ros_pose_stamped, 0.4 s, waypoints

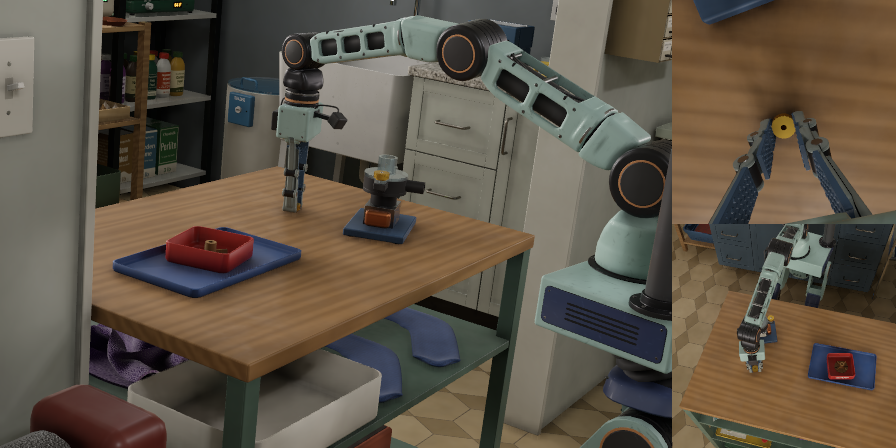R 704 74 904, 0 0 -100, -45 89 0, 24. Base. Camera -704 1561 1469, 63 -72 -28, -73 -67 10
pose: {position: {x: 0.7038, y: 0.0737, z: 0.9036}, orientation: {x: 0.233, y: -0.972, z: 0.002, w: 0.001}}
gripper: {position: 0.0240}
base: {forward: 0.0000, left: 0.0000, turn_left: 0.000}

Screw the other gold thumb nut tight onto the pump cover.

pose: {position: {x: 0.6794, y: 0.0556, z: 0.9828}, orientation: {x: 0.314, y: -0.949, z: 0.002, w: 0.000}}
gripper: {position: 0.0138}
base: {forward: -0.0001, left: -0.0002, turn_left: 0.000}
